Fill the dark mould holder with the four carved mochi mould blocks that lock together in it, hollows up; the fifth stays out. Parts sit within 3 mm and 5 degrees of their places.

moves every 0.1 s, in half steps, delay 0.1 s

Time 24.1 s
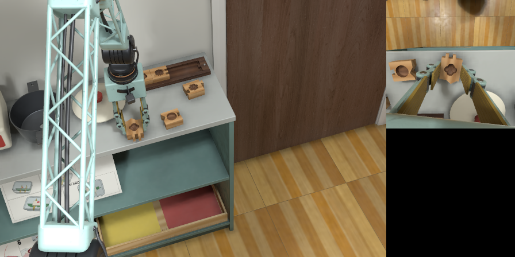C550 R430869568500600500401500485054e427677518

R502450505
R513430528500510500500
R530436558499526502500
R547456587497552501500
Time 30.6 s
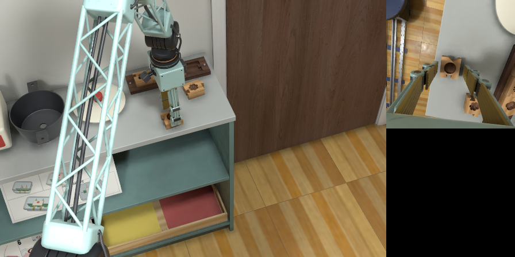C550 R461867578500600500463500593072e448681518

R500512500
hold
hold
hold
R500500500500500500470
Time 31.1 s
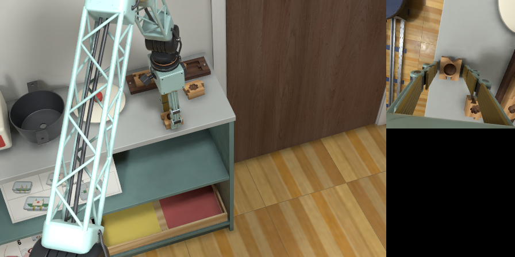C550 R461869578500600500463500593072e448683519

hold
hold
hold
hold
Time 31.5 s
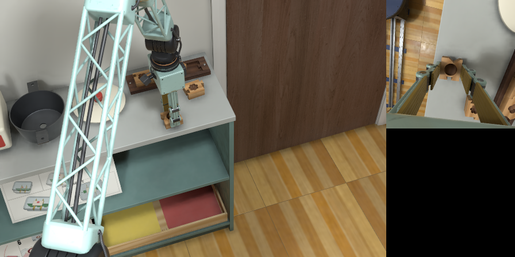C550 R461869578500600500463500593054e448683520

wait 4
R501500498
hold
R501500498
hold
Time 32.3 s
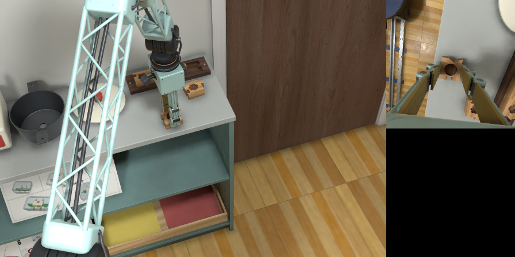C550 R461869578500600500463500593054e448683519

hold
R500474500
R502448505
R510430531
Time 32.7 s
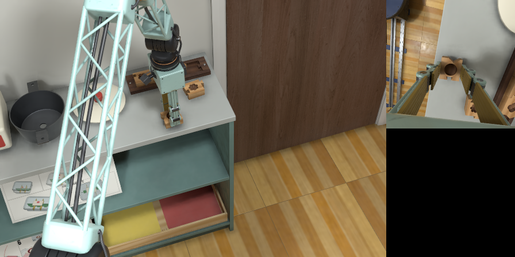C550 R461864578500600501463499593054e448679517

R518436566500502500500
R527458600497504501500
R536478618498506499500
R540498630500506500500
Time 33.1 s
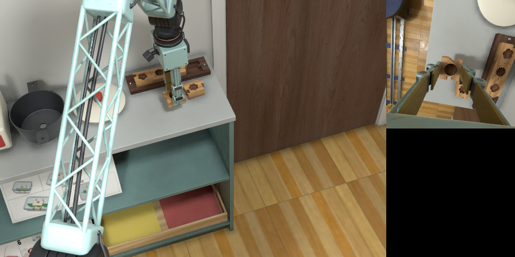C550 R466854596499600498466501594054e449683519

R539504632504506500500
R537504631507506498500
R538506629507506498500
R535510619
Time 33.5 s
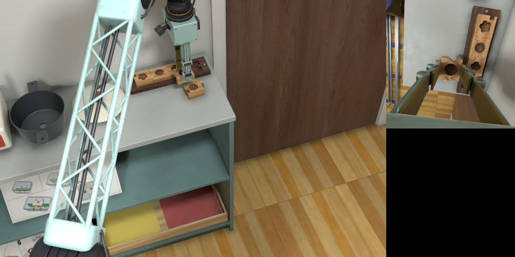C550 R474854622499600497470502595054e453702530

R530516605507502498500
R520524573
R513528545
R505520521
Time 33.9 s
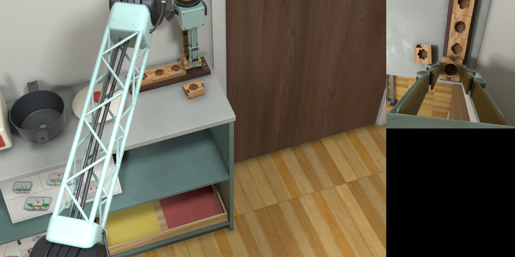C550 R479857637499600498470502596054e455717536

hold
hold
hold
hold
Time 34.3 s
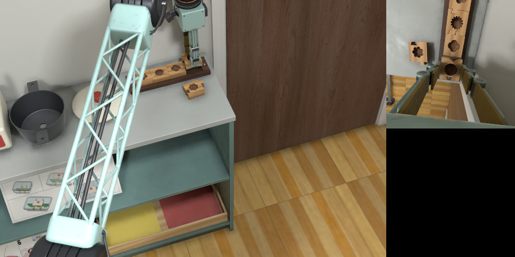C550 R479859639500600500470500596054e455718537

hold
R500504500
R500508500
R500512500
R500514500
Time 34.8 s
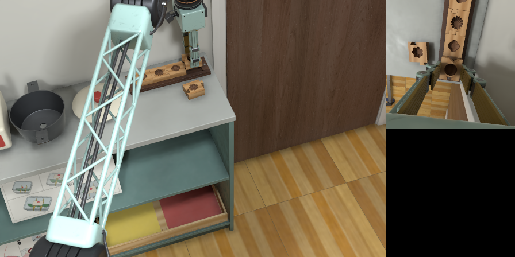C550 R479860639500600500470500596054e455719537

R500518500
R500522500
R500522500
R500520500
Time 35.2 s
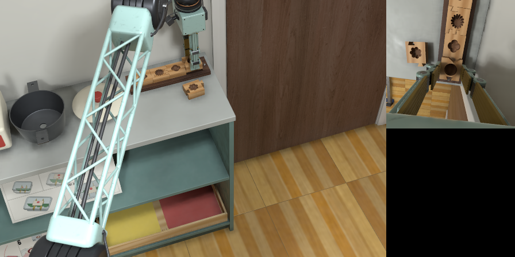C550 R479864639500600500470500596054e455722538

R500518500
R500514500
R500508500
hold
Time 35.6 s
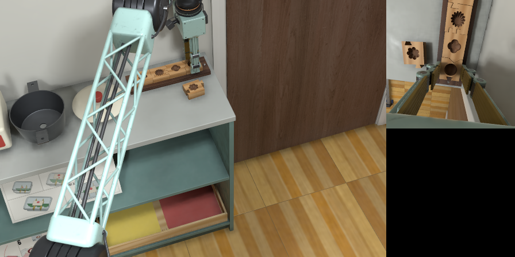C550 R479867639500600500470500596054e455724539

hold
R500502500500502500518
hold
R500502500500500500500
hold
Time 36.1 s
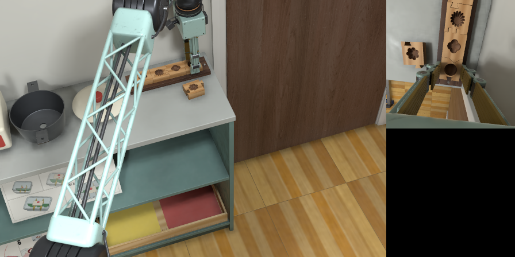C550 R479867639500600500471500596055e455724539

hold
hold
R500490500
R500472500
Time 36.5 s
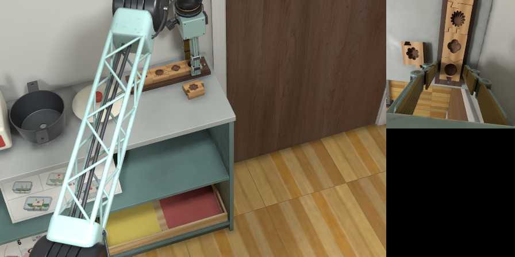C550 R479867639500600500471500596072e455724539

R500448500
R501432498
R501420496
R501418492
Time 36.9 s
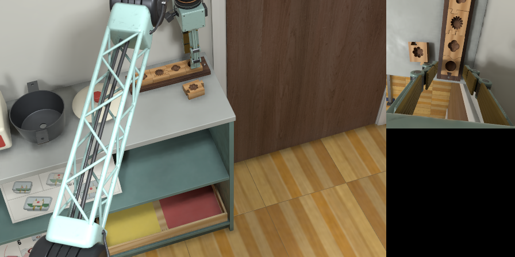C550 R479856638500600501471499596072e455718537

R503420491
R503430486
R505446487
R503462491
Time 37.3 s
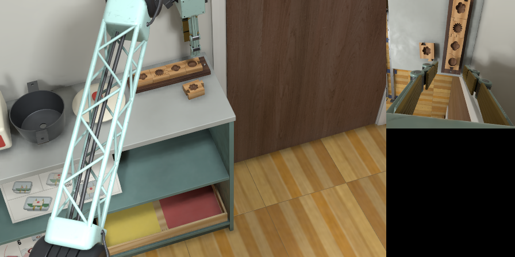C550 R480840636500600501471499596072e454705531

R502480494
R501492498
hold
R500500500
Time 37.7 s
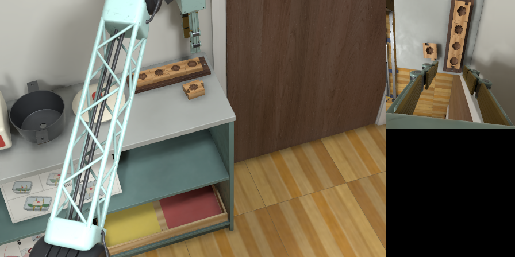C550 R480837635500600500471500596072e454703530

hold
hold
hold
hold
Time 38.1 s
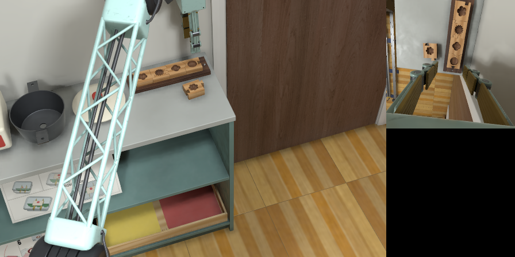C550 R480837635500600500471500596072e454703531

hold
hold
hold
hold
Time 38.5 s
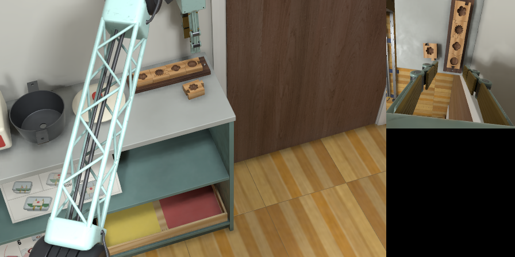C550 R480837635500600500471500596072e454704531

done
